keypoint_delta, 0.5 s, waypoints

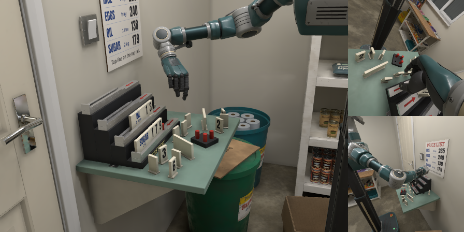R 11 395 1186, 2 100 -6, 44 -7 -90, 20, tips 15 22 124, 15 72 126, 6 43 74, -10 40 66, -22 39 59. Base. Camera 1331, -1 37 93, 100 4 0

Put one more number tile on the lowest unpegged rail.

R519551507489501497527501518t500500500i500499500m500500500r500500500l500500500 B500500500
